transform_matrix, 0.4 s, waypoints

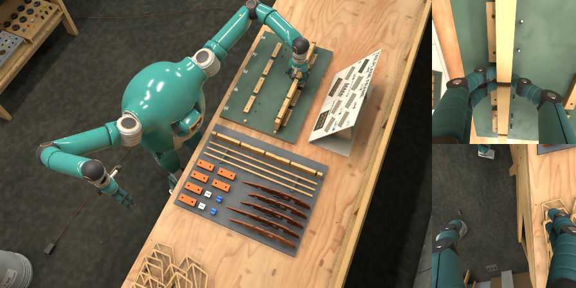R 225 -455 236, 4 3 -100, 98 18 5, 126, tips 0 -75 146, 12 74 147, -12 74 147. L 355 519 92, 5 1 -100, -96 -29 -5, 13, tips 0 15 145, 12 -15 146, -12 -14 146. Base. Camera 930 -514 1681, -35 29 -89, 72 69 -6
right matrix: -0.180 0.983 0.043 0.225 0.984 0.179 0.026 -0.455 0.018 0.047 -0.999 0.236; gripper: 0.126; thumb: 0.000 -0.075 0.146; index: 0.012 0.074 0.147; middle: -0.012 0.074 0.147
left matrix: 0.288 -0.956 0.050 0.355 -0.958 -0.287 0.015 0.519 0.000 -0.052 -0.999 0.092; gripper: 0.013; thumb: 0.000 0.015 0.145; index: 0.012 -0.015 0.146; middle: -0.012 -0.014 0.146
base: 0.000 0.000 0.000

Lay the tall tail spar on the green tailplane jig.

right matrix: -0.180 0.983 0.042 0.225 0.984 0.179 0.026 -0.456 0.018 0.047 -0.999 0.236
left matrix: 0.288 -0.956 0.051 0.355 -0.958 -0.288 0.014 0.519 0.001 -0.053 -0.999 0.076; gripper: 0.000; thumb: 0.000 -0.003 0.136; index: 0.012 0.002 0.139; middle: -0.012 0.001 0.140
